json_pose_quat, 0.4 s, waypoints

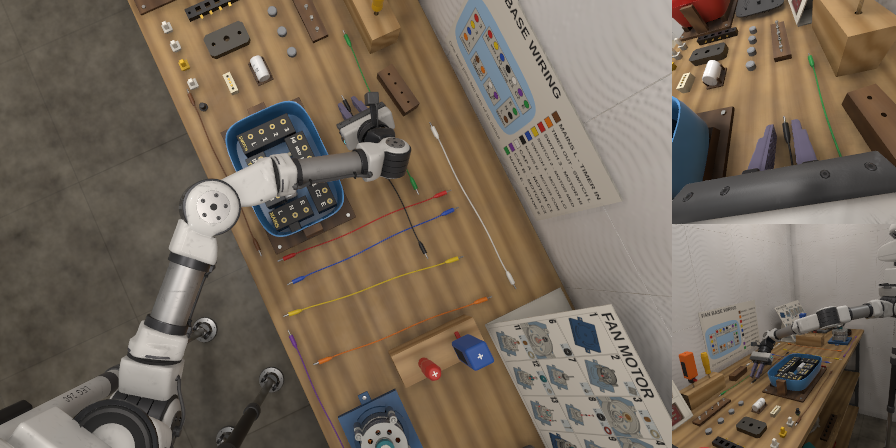R 938 76 880, 36 69 -63, 89 -46 0, 23. Base. Camera 621 -109 1943, 8 5 -100, 58 -82 0
{"arm": {"position": [0.938, 0.076, 0.880], "rotation": [0.222, -0.772, -0.469, -0.366], "gripper": 0.023}, "base": [0.000, 0.000, 0.000]}

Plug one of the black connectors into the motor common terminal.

{"arm": {"position": [0.941, 0.080, 0.864], "rotation": [0.218, -0.774, -0.472, -0.362]}, "base": [0.000, 0.000, 0.001]}
